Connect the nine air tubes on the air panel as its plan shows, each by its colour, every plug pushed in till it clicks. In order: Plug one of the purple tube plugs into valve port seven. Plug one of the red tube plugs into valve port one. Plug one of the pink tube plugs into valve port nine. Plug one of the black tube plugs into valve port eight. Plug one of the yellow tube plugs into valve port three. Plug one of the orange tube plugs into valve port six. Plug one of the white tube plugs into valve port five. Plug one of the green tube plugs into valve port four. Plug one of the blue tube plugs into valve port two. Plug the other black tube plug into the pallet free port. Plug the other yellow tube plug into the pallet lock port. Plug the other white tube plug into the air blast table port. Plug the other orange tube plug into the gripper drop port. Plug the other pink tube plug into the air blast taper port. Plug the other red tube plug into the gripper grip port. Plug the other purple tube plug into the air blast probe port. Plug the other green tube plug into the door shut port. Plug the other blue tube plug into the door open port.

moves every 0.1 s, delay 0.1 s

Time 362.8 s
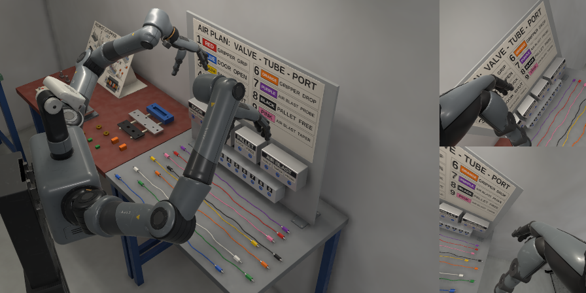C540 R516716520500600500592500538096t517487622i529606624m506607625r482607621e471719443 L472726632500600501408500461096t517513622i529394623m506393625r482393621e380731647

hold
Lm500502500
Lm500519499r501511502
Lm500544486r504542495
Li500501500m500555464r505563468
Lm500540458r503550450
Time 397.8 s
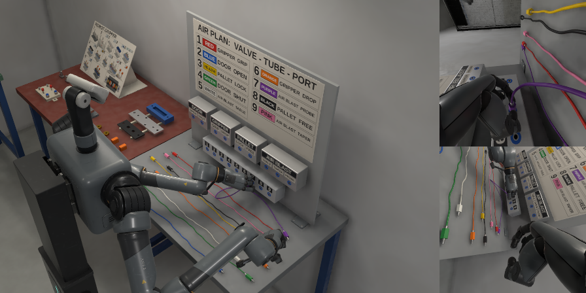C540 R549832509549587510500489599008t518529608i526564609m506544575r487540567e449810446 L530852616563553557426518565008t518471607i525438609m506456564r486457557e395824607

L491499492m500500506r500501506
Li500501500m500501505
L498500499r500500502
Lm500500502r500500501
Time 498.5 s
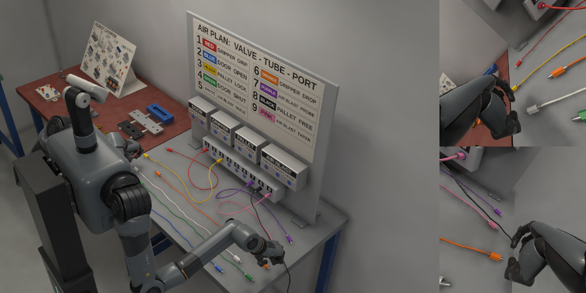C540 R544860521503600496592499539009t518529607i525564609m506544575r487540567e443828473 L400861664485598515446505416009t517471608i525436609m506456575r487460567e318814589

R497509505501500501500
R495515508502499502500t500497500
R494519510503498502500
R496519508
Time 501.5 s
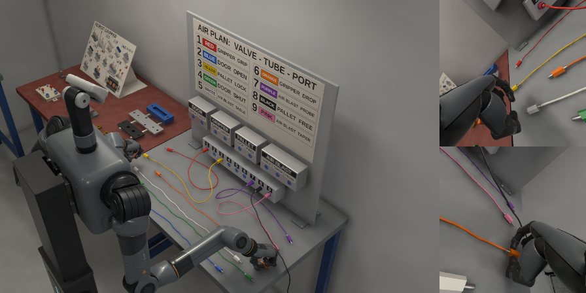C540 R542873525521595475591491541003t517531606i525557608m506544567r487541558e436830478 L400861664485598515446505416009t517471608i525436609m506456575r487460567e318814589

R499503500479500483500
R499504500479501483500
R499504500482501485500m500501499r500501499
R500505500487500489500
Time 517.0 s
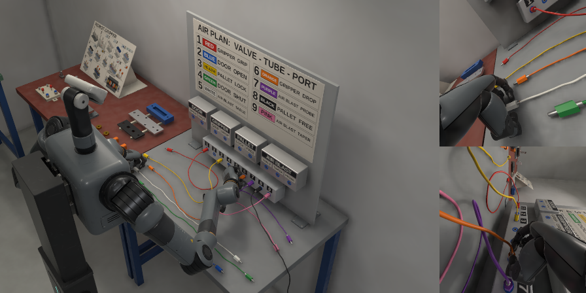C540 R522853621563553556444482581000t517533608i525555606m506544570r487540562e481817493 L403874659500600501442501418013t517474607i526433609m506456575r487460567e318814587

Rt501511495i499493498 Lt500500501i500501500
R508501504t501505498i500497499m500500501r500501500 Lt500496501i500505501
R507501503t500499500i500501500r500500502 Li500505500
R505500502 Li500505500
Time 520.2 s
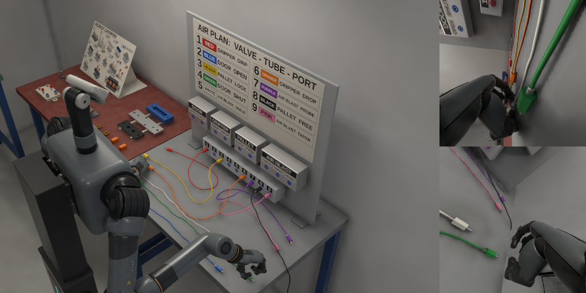C540 R529860507519595477589493546009t518529607i525564609m506544575r487540567e426820457 L403872660453566559438523425003t516469607i525444607m506455563r486457556e330823581

Lt503496498i500503500
hold
hold
hold
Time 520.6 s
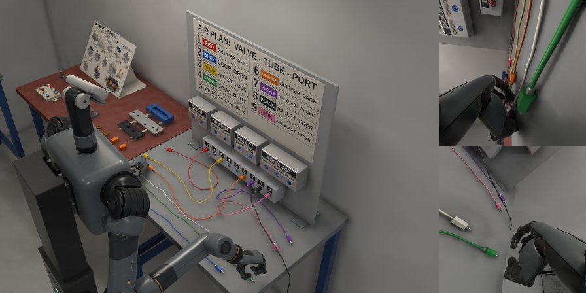C540 R529860507519595476589493545009t518529607i525564609m506544575r487540567e426820457 L403872660453566559438523425003t516469607i525444607m506455563r486457556e330823581

R500499502
R501499503
hold
hold
hold
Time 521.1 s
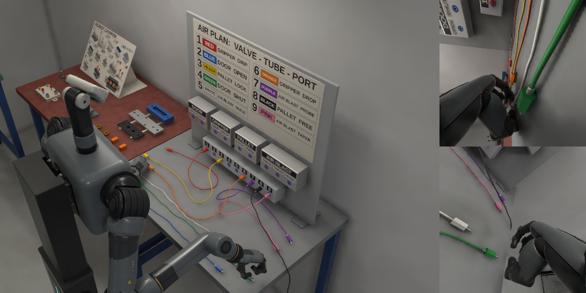C540 R529860507519595476589493545009t518529607i525564609m506544575r487540567e426821457 L403872660453566559438523425003t516469607i525444607m506455563r486457556e330823581

L498502502499500501500t503494498i500504500r500500501
L498498502498500501500t503489496i499507498m500500501
L501490501497501502500t503486494i499511495
L507482498497503502500t502488495i499510495
L517476492497506501500t503488495i499511494m500500499
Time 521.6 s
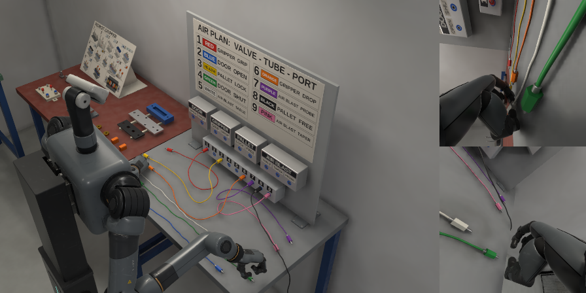C540 R530860508519595476589493545009t518529607i525564609m506544575r487540567e426821457 L403870661453567558437520425002t517468607i525443609m506455564r486457557e330823581

L528472487498510500500t504487494i499512493r500500499
L538472483499513500500
L545474481499516500500i499513493
L549475479499518500500t504486494e513506514
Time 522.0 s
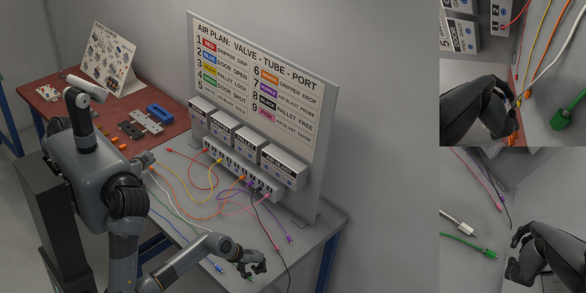C540 R529860508519595476589493545009t518529607i525564609m506544575r487540567e426821457 L415859655461568561427517434002t516467607i525444609m506455563r486457556e332824581

L550475479499519500500i499513492
L549479479499520500500
L550482478499522499500
L552487478498525499500
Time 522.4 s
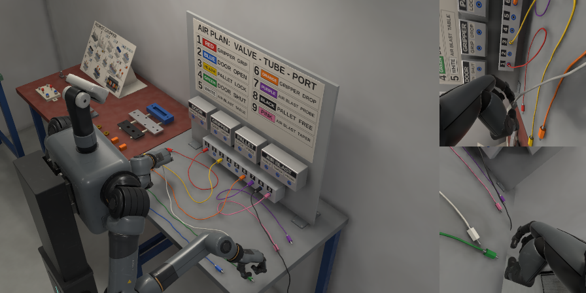C540 R530860508519595476589493545009t518529607i525564609m506544575r487540567e426820457 L437849647479569569411515457001t516467607i525444609m506455563r486457556e339827587

L554491479498528500500
L554494479498529500500
L554495480497529500500
L553496481497529500500
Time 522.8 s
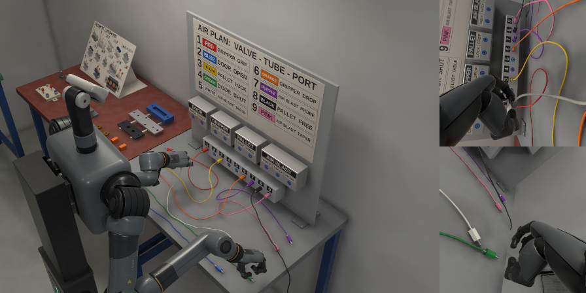C540 R529860508519595476589493545009t518529607i525564609m506544575r487540567e426820457 L462844637507571570401514495001t516467607i525444609m506455563r486457556e348829598

L553496481497529500500
L552496482497528500500
L550498484497526500500
L545503490497522500500
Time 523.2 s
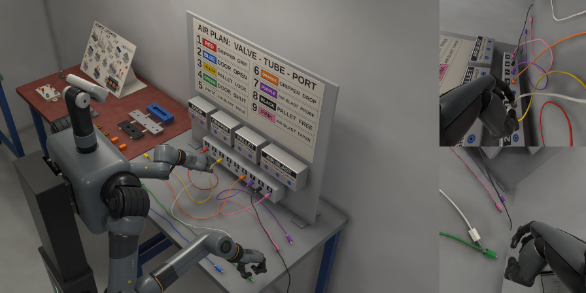C540 R529860508519595476589493545009t518529607i525564609m506544575r487540567e426820457 L486842628534573559408514536001t516467607i525444609m506455563r486457556e362826615

L537509496497517501500
L528515503498510500500
L521519509498505499500
L515520511499502500500
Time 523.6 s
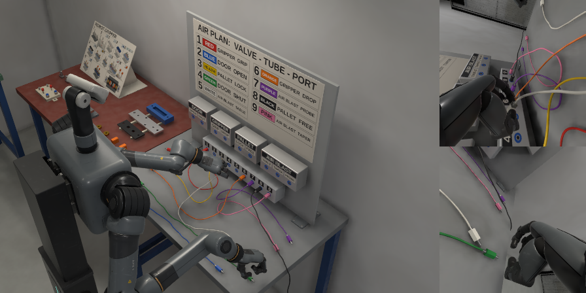C540 R530860508519595476589493545009t518529607i525564609m506544575r487540567e426820457 L503846625546575547419514557001t516467607i525444609m506455563r486457556e375820627

L511518511
L507514508
L504508505
hold
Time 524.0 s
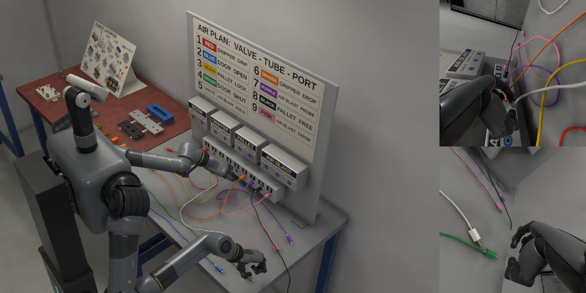C540 R530860508519595476589493545009t518529607i525564609m506544575r487540567e426820457 L509854630547575546420514559001t516467607i525444609m506455563r486457556e380819627

hold
hold
L504500503500499499500
L508500506501498499500
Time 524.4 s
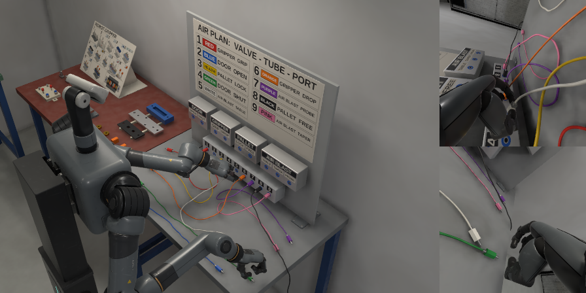C540 R529860508519595476589493545009t518529607i525564609m506544575r487540567e426820457 L509854630547575546420514559001t516467607i525444609m506455563r486457556e380819627

L509499507502498499500
L508499506502499499500
L507499504502500498500
L504499504502500498500
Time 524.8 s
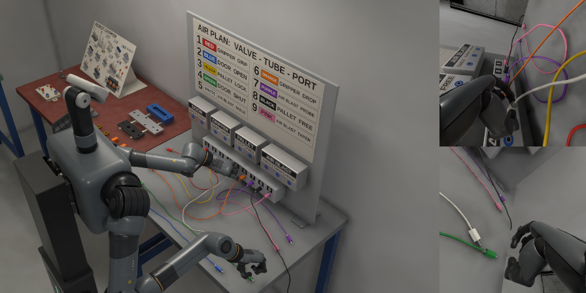C540 R530860508519595476589493545009t518529607i525564609m506544575r487540567e426820457 L513854633548573549419514557001t516467607i525444609m506455563r486457556e383819626

L502498502503501498500
L501497502504502496500
L501496502507503492500
L500497502510503489500
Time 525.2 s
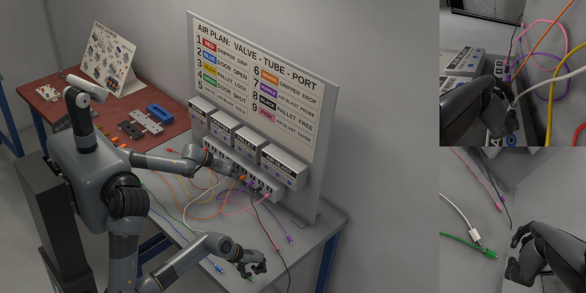C540 R530860508519595476589493545009t518529607i525564609m506544575r487540567e426820457 L514853633552568551421515560001t516467607i525444609m506455563r486457556e383819625

L501498502508502491500
L502498502505501495500
hold
L501499502501500499500
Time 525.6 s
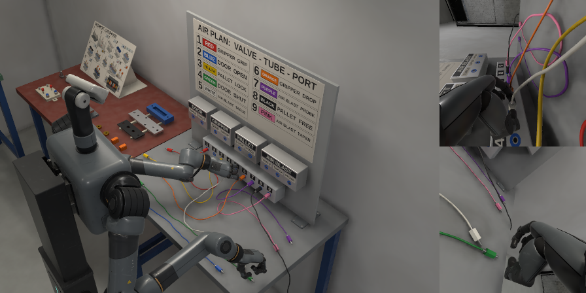C540 R529860507519595476589493545009t518529607i525564609m506544575r487540567e426820457 L515852634560557556425517564002t517468607i525444609m506455563r486457556e381823620

hold
hold
L501499503501500498500t504483492i499516489
L501499504503501497500t505481490i499518487
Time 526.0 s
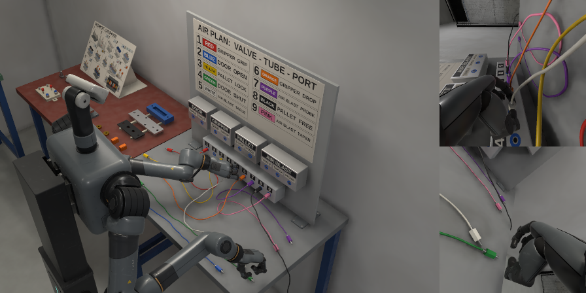C540 R529860508519595476589493545009t518529607i525564609m506544575r487540567e426820457 L515852634561557556425517564002t517468607i525444609m506455563r486457556e380823620

L501499505503501497500t505480490
L502500505502500498500i499519486
L503499507
L504499508
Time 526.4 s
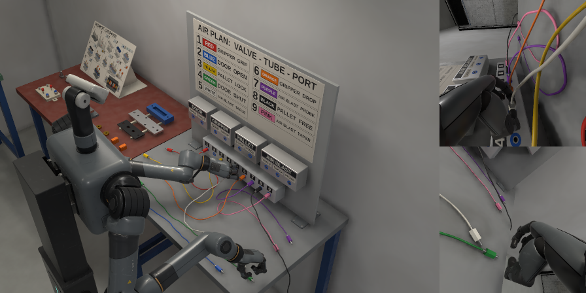C540 R529860507519595476589493545009t518529607i525564609m506544575r487540567e426820457 L515852634563553557426518565002t518468608i525444609m506455563r486457556e380824618

L504500508
L504500508
hold
hold
L502500506t503484492i499515490
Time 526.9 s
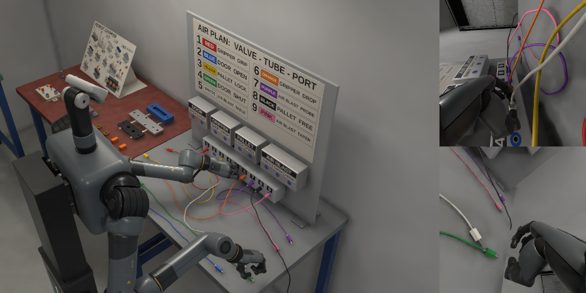C540 R529860507519595476589493545009t518529607i525564609m506544575r487540567e426820457 L515852634564553556427518566002t518468608i525444609m506455563r486457556e381823619

L502500504t501495498i500505497
L501500504t500501500i500499500
L500500503t500502500
L498500500t500502500i500498500
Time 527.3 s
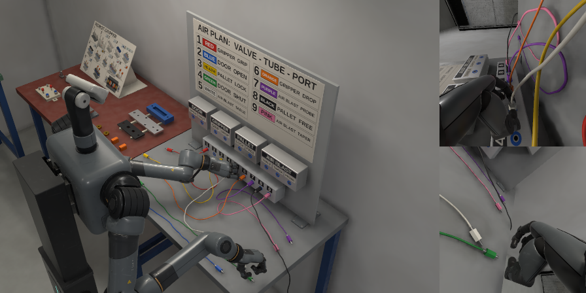C540 R529860508519595476589493545009t518529607i525564609m506544575r487540567e426820457 L515852635563553557426518565003t518469608i525442610m506455563r486457556e380824619

L495500497t500503500i500498500
L492500494t500505500i501494499m500500502r500501502
L490499492t500502500i501493499m500501506r500501505
L489499492i500496499m500500506r500502506
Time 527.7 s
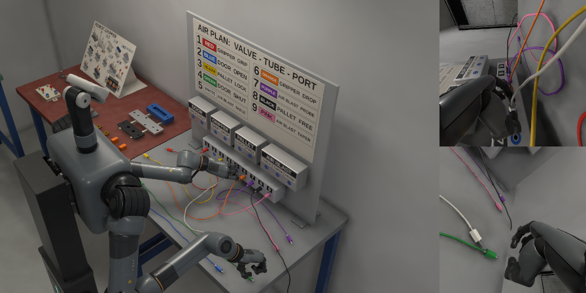C540 R530860508519595476589493545009t518529607i525564609m506544575r487540567e426820457 L513852633563553557426518565010t518473608i525438609m506455564r487458557e378825617

L491500493i500499500m500500506r500502506
L495500496t499499500m500500505r500501505
Li500501500m500501505r500500504
hold
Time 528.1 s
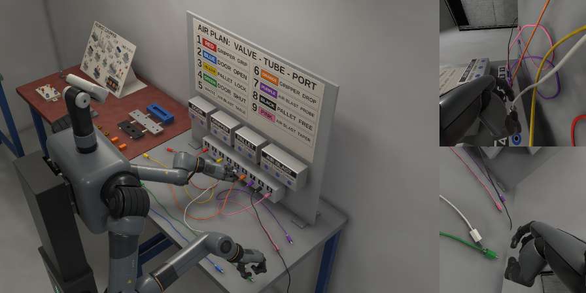C540 R530860508519595476589493545009t518529607i525564609m506544575r487540567e426820457 L510852631563553557426518565010t517472608i526435609m506456573r487460565e375826616

hold
R498503502503499502500t499497500i500504500 Lt500496500i499505500
R497508504507498505500 L500500499
R495514506511497510500t500497500 Li499505500
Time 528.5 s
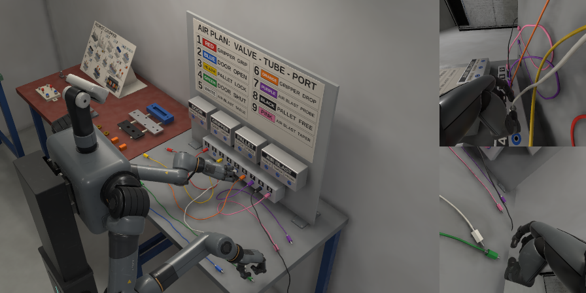C540 R529861509517596480589494546011t517527607i526566609m506544575r487540567e426820457 L510852631563553557426518565006t517470608i525438609m506456575r487460566e375826616

R494518508515496513500 Lt500498500i499504500
R495518507513497511500 L501500499
R497517504508498507500 L501500500t500498500
R498515502504499503500 L502500502t500497500
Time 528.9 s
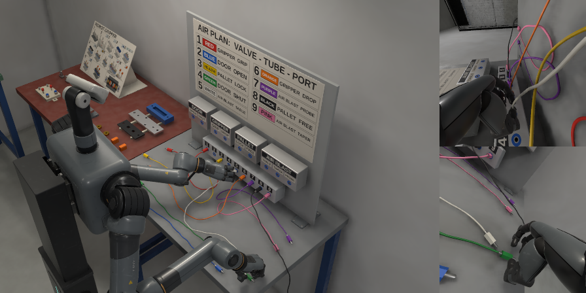C540 R526869512502600497587500549014t517525607i526568609m506544575r487540567e428819455 L510852630563553557426518565001t517467608i525443609m506456575r487460566e375826616

R499514501 L504500504t501497498i500504498
R499510501 L506500506t500499500i500501500
R500506500 L507500508t500498499i500502499
R500503500 L507500510t500495499i500504498m500500497r500500497
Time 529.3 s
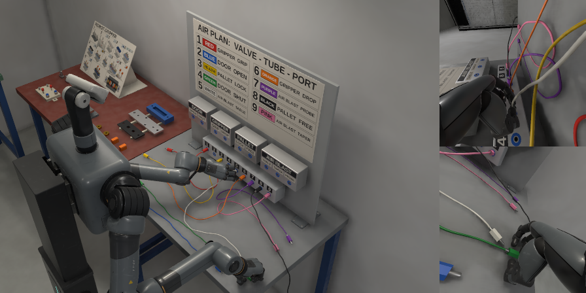C540 R526874512500600500587500550014t517525607i526568609m506544575r487540567e428819455 L511852632563553557426518565000t518464606i525445608m506456575r487460566e376825616

L509501511t500492498i499507496
R502503501500500501500 L509502511t500491498i499509496m500500497r500500497
Lt500491498i499509496m500500497r500500497
Rt500500501i500500501 Lm500500497r500500497
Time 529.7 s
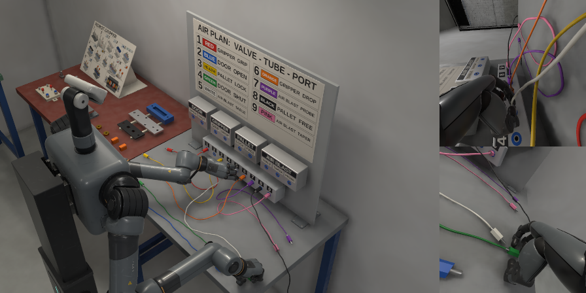C540 R526874512500600500587500550014t517525607i526567608m506544575r487540567e428819455 L513852633563553557426518565000t519463605i525444608m506456571r487460563e378825617

R501503501i500500501 Lm500500497r500500497
Rt500502501i500498501 Lt500492498
Rt500505500i500495500 L505501508t500496499i500505497m500500501r500500501
L504501507t499503501i500498500m500500504r500500504
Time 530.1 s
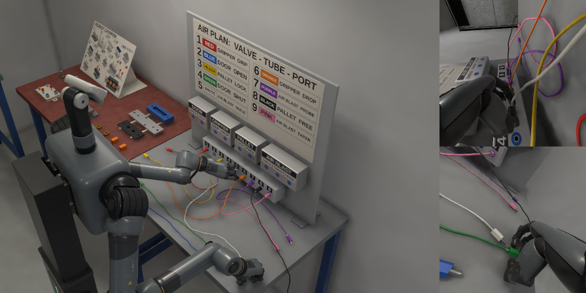C540 R526874512500600501587499550012t518526608i526566609m506544575r487540567e428819455 L513852633563552557426518565000t519463605i525444608m506456568r487460560e378825617

Ri500495500 L503500504t499508502i501492501m500500506r500500506
Ri500495500 L501498501t499509503i501492502m500500505r500500505
L497494497498499502500t498509504i501491503
Rt500500501i500496501 L492490493495499504500
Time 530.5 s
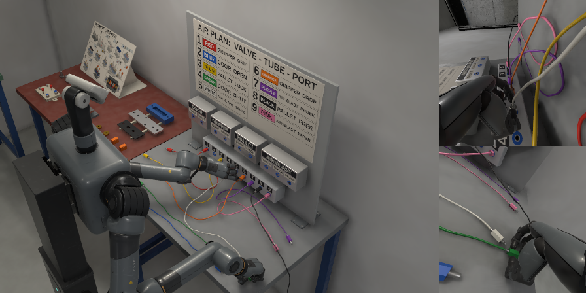C540 R526874512500600500587500550005t517530607i525560608m506544575r487540567e429819455 L512851633563553557426518565006t518470607i525438608m506457574r487460566e378825617

Rt500499500i500499500 L486483487492497506500t499501500i500499500
Rt501502499i500498499m500500497r500500497 L480479484490494509500i500501499
Rt501503499i500498498 L472479486488490510500t500499499i500502499
Rt501504499i500496499m500500497r500500497 L466482493487486510500i500501500
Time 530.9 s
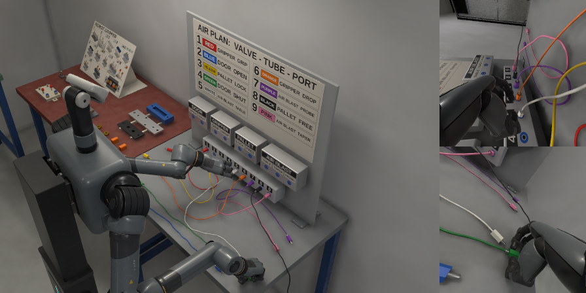C540 R526874513500600500587500550005t517530607i525558608m506544573r487540565e429819455 L505844627553566554420518557010t517472608i526435609m506456575r487460567e374823621

Rm500500497r500500497 L461486508488482508500
R499502500498500499500m500500497r500500497 L457491522490480505500
R499502500493500493500t500504499m500500497r500500497 L455495531491479504500
R498502500488501488500 L453497536491478503500
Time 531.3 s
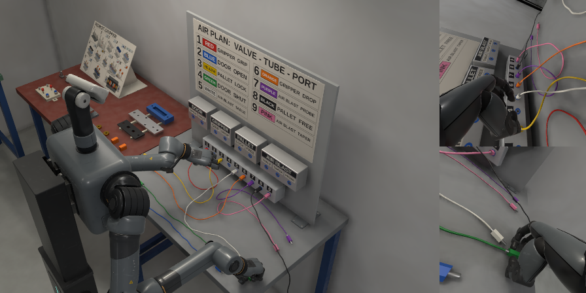C540 R526874512502600498587499550004t518531607i525558608m506544569r487540561e428819455 L486839632532579552407518531009t517472607i526436609m506456575r487460567e365826617

R498502500484501484500m500500497r500501497 L454498537492478503500
R498503500482501482500 L455498537492478503500
R498503500481501481500 L454498537492478503500
R498504500480501481500t501504500i500496499m500500497r500501498e484504515 L453499537492478503500
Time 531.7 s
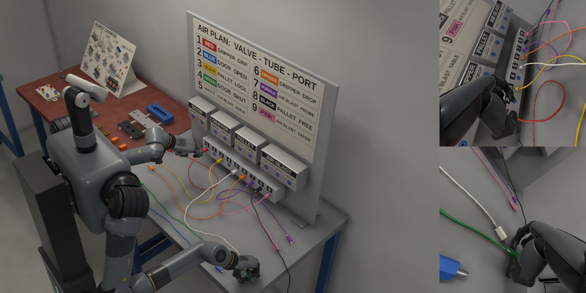C540 R526873512526593476586489550003t517532606i525557608m506544566r487541558e420823463 L466838647513587548401516498009t517472607i526436609m506456575r487460567e354826611

R498504500480501481500e496500502 L453499538492478503500
R499505500481500482500e499500501 L454501537492477502500
R500506500485500485500e499502504 L455507535491476500500
R500506500490500490500 L457514534490476498500
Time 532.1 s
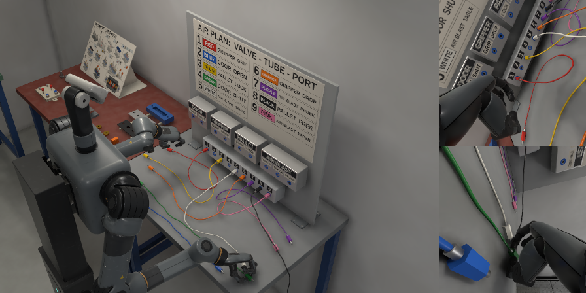C540 R527872512549573452582480553002t516531607i525556607m506544563r486542556e416824467 L445839662497592538407512464009t517472607i526436609m506456575r487460567e346826607

R500506499494500495500 L459521532489476497500
L460526530488475495500
L460529528488475494500
L461529527489475493500
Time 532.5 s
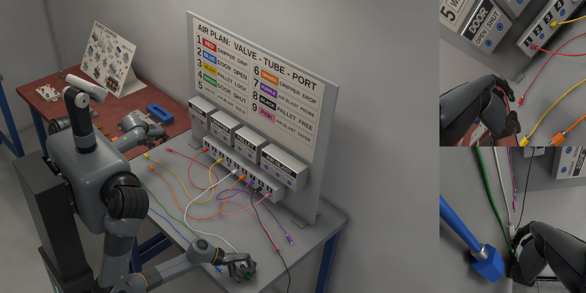C540 R527872512554566447581477555002t516531607i525556607m506544563r486542556e416824468 L426848675493598518427508432009t517472607i526436609m506456575r487460567e343827600

L464528525490477494500
L468524522491480495500
L478517516494486497500
L487510509496491498500
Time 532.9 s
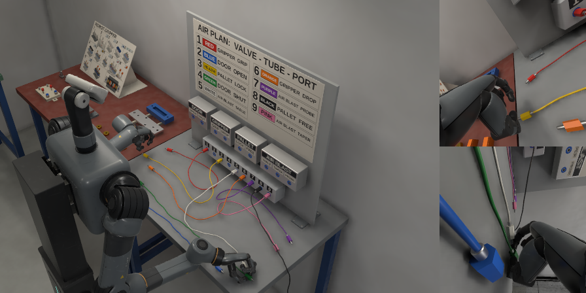C540 R527872512554566447581477555002t516531607i525556607m506544563r486542556e416824468 L411860685499600502453501412009t517472607i526436609m506456575r487460567e344828594

Rt503505498i500498500m500501500r500501500 L495504504
hold
hold
hold
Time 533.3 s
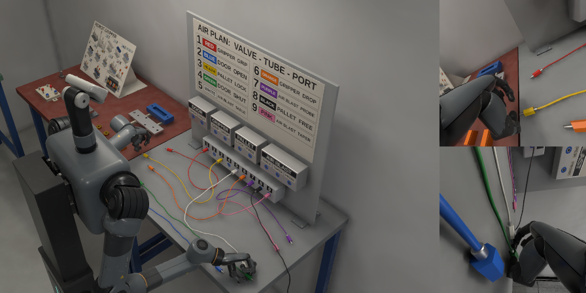C540 R527872512554566447581477555003t516532607i525557607m506545563r486543556e416824468 L408861686501600500458500409009t517472607i526436609m506456575r487460567e345829594

hold
hold
L502499500
hold
L502500500
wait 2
R501502498t503508497i500495499m500500501r500499501
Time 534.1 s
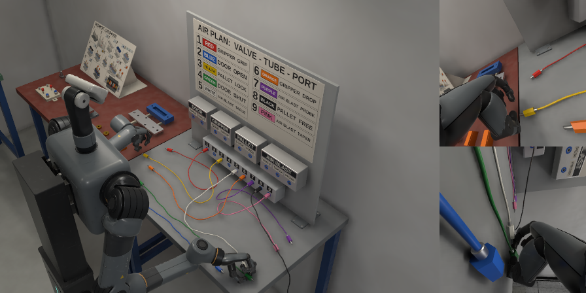C540 R527872512554566447581477555003t516532607i525557607m506545563r486543556e416824468 L409861686500600500458500409009t517472607i526436609m506456575r487460567e345829594

R501498499499500502500t503513494i499491496
R501491502499499503500t503514494i499489495e504499495
R499482508499497503500t503512495i499490496r500501500e505498494
R494476519499494503500i499489495m500500499e503499499
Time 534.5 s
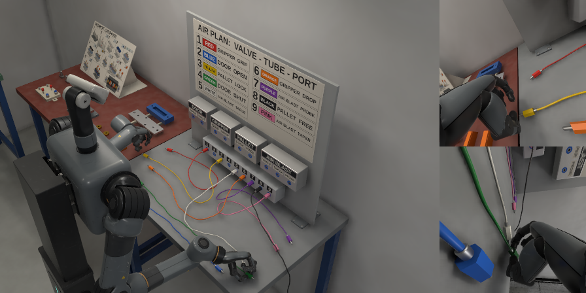C540 R527869512553567448580481556001t516533607i525557609m506545564r487542557e416824467 L409861686500600500458500409009t517472607i526436609m506456575r487460567e345829594

R490474532499491503500e503501502
R488475543500488502500t504512494i499489494
R487477550500486501500
R486478553500485500500t504513494
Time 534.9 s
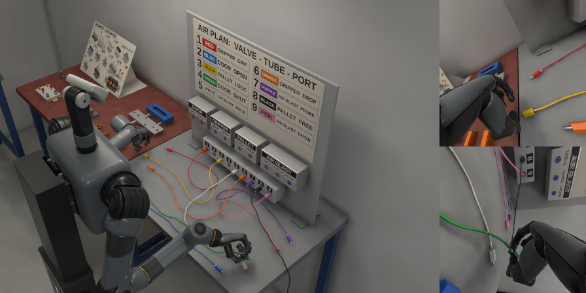C540 R522859528557569455572484568001t516533607i525557609m506545563r486543557e418824467 L409861686500600500458500409009t517472607i526436609m506456575r487460567e345829594

R486479553501485500500i499488493
R485480553501484501500t504513493r500500499
R485482554501482501500
R485485555501480501500
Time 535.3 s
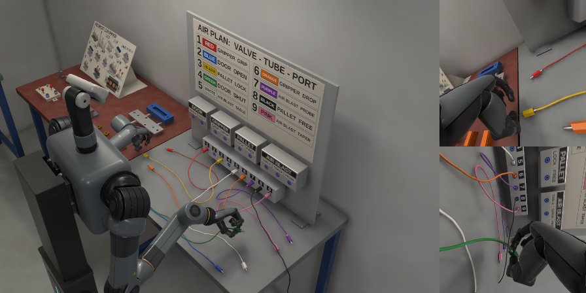C540 R516850552566569470554484583001t516533607i525557609m506545563r486543556e423827472 L409861686500600500458500409009t517472607i526436609m506456575r487460567e345829594

R484489555500479501500e529506510
R483492556500477502500
R483495557500475503500
R483496557500474503500
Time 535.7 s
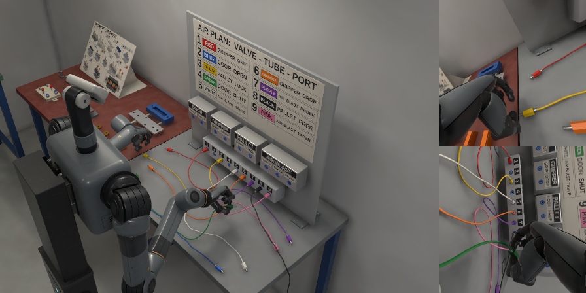C540 R509846577570571493525486596001t516533607i525557609m506545563r486543556e435830478 L409861686500600500458500409009t517472607i526436609m506456575r487460567e345829594

R483495557501474503500
R484495556501475503500
R484496556500475502500
R485496555500475502500
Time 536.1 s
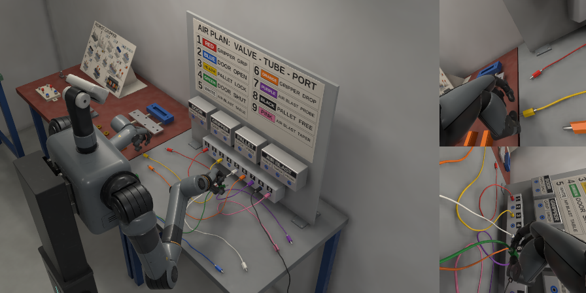C540 R502844603566573518488486598001t516533607i525557609m506545563r486543556e452830486 L409861686500600500458500409009t517472607i526436609m506456575r487460567e345829594

R486497554500476503500
R491501548501479503500
R496506541501483503500
R503514531500489502500
